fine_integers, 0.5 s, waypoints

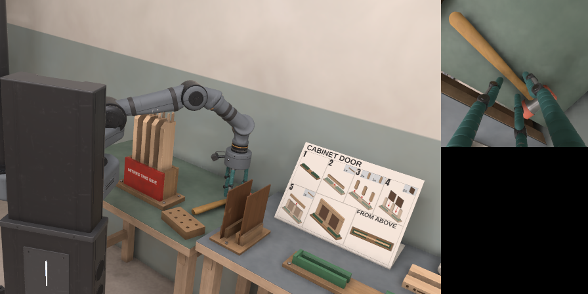R 435 -454 756, 0 1 -100, 68 73 1, 54. Base. Camera -1057 -493 1503, 94 7 -34, 12 -99 12
43535,-45403,75587,-11487,-29191,-141,5426,0,0,0

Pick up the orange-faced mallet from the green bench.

43543,-45420,73828,-11486,-29202,-128,5424,-2,-3,-6
